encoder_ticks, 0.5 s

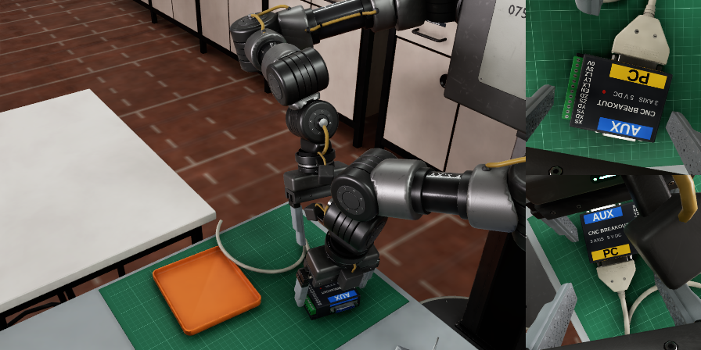R joints 73 35 -78 116 -77 -14 91, 470 -132 107, 9 33 -94, 97 -26 1, 76. L joints 81 -2 -104 74 -61 3 62, 503 -66 38, -7 -25 -97, -97 25 0, 110. Torso joints 709. Base. Camera 984 419 752, -47 -67 -57, -82 58 -1
2873,2442,1159,3362,1167,1894,3078,76,2975,2024,864,2892,1349,2078,2751,110,709,0,0,2048

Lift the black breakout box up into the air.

2876,2442,1156,3363,1169,1896,3080,76,2953,2010,852,2862,1365,2072,2733,83,709,0,0,2048
